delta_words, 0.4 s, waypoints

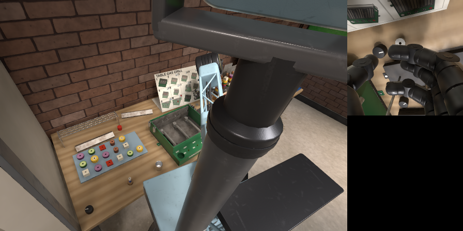R 313 852 1163, -16 99 -6, 95 17 28, 38, tips 0 -59 176, 30 -15 153, 0 2 172, -30 -19 145. Base. Camera 947, 6 68 73, 100 -9 0

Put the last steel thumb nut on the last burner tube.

R left 4 down 80 away 8 tipaway 0 close 1t500500500i500500500m500500500r500500501
